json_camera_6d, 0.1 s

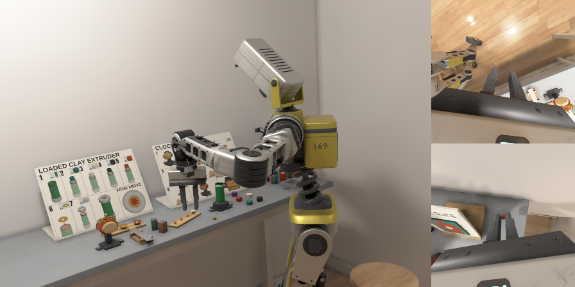R 246 81 2430, -31 84 44, 55 -22 81, 11. L -78 194 1348, 8 98 20, -99 6 8, 25. Base. Camera 645, -8 -98 -20
{"right": {"position": [0.246, 0.081, 2.430], "rotation": [-0.773, -0.493, 0.398, 0.552, -0.216, 0.805], "gripper": 0.011}, "left": {"position": [-0.078, 0.194, 1.348], "rotation": [-0.069, 0.205, -0.976, -0.994, 0.064, 0.083], "gripper": 0.025}, "base": [0.000, 0.000, 0.000]}

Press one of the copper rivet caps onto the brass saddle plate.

{"right": {"position": [0.240, 0.045, 2.414], "rotation": [-0.838, -0.466, 0.284, 0.421, -0.221, 0.880], "gripper": 0.000}, "left": {"position": [-0.078, 0.194, 1.347], "rotation": [-0.069, 0.205, -0.976, -0.994, 0.065, 0.084], "gripper": 0.025}, "base": [0.000, 0.000, 0.000]}
